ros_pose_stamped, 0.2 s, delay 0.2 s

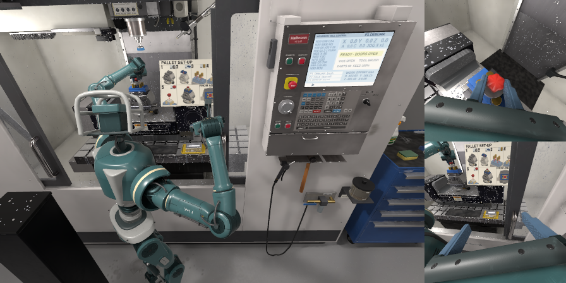R 335 -211 1452, 52 76 -39, 85 -50 17, 110. L 418 628 1446, 13 75 -65, 99 -17 0, 35. Base. Camera -171 -826 1886, 55 63 -55, 74 -67 -3
right_pose: {position: {x: 0.3346, y: -0.2114, z: 1.4523}, orientation: {x: -0.700, y: -0.455, z: -0.509, w: 0.210}}
right_gripper: {position: 0.1100}
left_pose: {position: {x: 0.4179, y: 0.6284, z: 1.4459}, orientation: {x: -0.693, y: -0.585, z: -0.322, w: 0.271}}
left_gripper: {position: 0.0347}
base: {forward: 0.0000, left: 0.0000, turn_left: 0.000}

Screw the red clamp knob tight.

right_pose: {position: {x: 0.3336, y: -0.2101, z: 1.4527}, orientation: {x: -0.700, y: -0.455, z: -0.509, w: 0.209}}
left_pose: {position: {x: 0.4145, y: 0.6316, z: 1.4430}, orientation: {x: -0.879, y: -0.230, z: -0.405, w: 0.104}}
left_gripper: {position: 0.0237}
